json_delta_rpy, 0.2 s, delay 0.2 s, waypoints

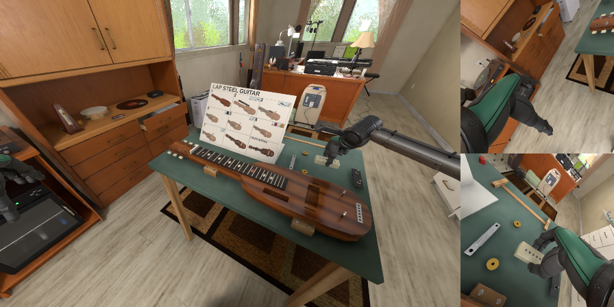R 622 -393 889, 1 -1 -100, 90 -43 1, 30, tips 15 22 125, 24 66 126, 6 66 126, -10 40 58, -21 40 52. L 365 452 1008, 1 -1 -100, -88 -47 0, 96, tips 15 12 123, 21 -106 124, 4 -106 125, -13 -107 122, -28 -104 102. Base. Head 0 30. Camera 155 0 1289, 78 0 -62, 0 -100 0

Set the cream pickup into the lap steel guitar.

{"right": {"position": {"x": -16.0, "y": 13.0, "z": 7.6}, "rotation": {"roll": 0.0, "pitch": 0.5, "yaw": 8.5}, "grip": 0.16, "thumb": {"thumb_x": 0.9, "thumb_y": 19.0, "thumb_z": -3.9}, "index": {"index_x": -1.2, "index_y": -9.5, "index_z": -2.4}, "middle": {"middle_x": -0.4, "middle_y": -9.4, "middle_z": -3.3}, "ring": {"ring_x": -0.5, "ring_y": 0.0, "ring_z": -0.3}, "little": {"little_x": 0.3, "little_y": 0.8, "little_z": -1.0}}, "left": {"position": {"x": -0.3, "y": 0.3, "z": 0.0}, "rotation": {"roll": 0.2, "pitch": 0.0, "yaw": -0.1}, "thumb": {"thumb_x": -0.1, "thumb_y": -0.1, "thumb_z": 0.0}, "middle": {"middle_x": 0.0, "middle_y": 0.1, "middle_z": 0.0}, "ring": {"ring_x": 0.0, "ring_y": -0.1, "ring_z": 0.0}}, "base": {"forward": -0.1, "left": -0.1, "turn_left": 0.0}}
